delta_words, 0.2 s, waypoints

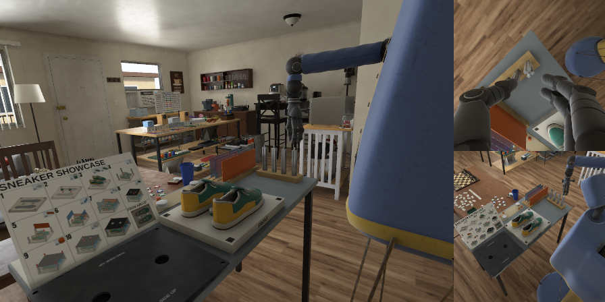R 335 243 1257, -1 100 -3, 12 -2 -99, 45, tips 0 -35 176, 15 33 178, -15 33 178. Base. Camera 476, -1 23 97, 100 4 0

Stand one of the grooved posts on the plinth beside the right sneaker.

R right 8 down 15 away 7 cw 1 open 1t500500500i500500500m500500500 B500500500
